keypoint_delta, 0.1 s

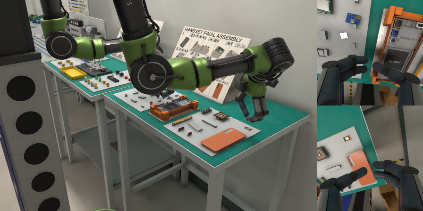R 283 434 811, 0 100 0, 37 0 -93, 10, tips 0 -14 129, 12 13 131, -12 13 131. L 6 484 1100, 0 100 0, 65 0 -76, 8, tips 0 13 128, 12 -12 130, -12 -12 130. Base. Camera 527, -1 43 90, 100 2 0

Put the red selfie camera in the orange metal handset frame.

R500500500501499496498499504t500500500i500499500m500499500 L454514516504501498497501503t500501501i500499501m500499501
